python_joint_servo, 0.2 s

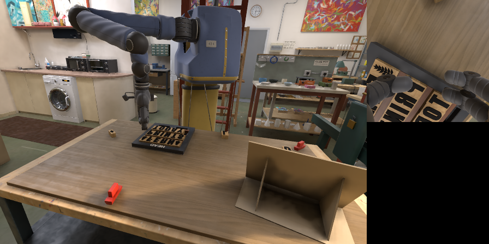R joints 98 78 -115 122 -75 -8 -47, 526 -512 943, -1 0 -100, -100 0 1, 46, tips 0 -35 159, 15 34 160, -15 34 160. Torso joints 810. Base. Camera 1318 -523 1266, -90 23 -36, 24 97 3
arm.servo_j([1.706, 1.368, -2.000, 2.138, -1.309, -0.133, -0.822])
arm.gripper.move(0.046)
arm.move_thumb(0.000, -0.035, 0.159)
arm.move_index(0.015, 0.034, 0.160)
arm.move_middle(-0.015, 0.034, 0.160)
torso.move(0.810)
base.move(0.000, 0.000, 0.000)

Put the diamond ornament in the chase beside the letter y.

arm.servo_j([1.697, 1.444, -1.984, 2.087, -1.322, -0.131, -1.093])
arm.gripper.move(0.047)
arm.move_thumb(0.000, -0.034, 0.159)
arm.move_middle(-0.015, 0.033, 0.160)
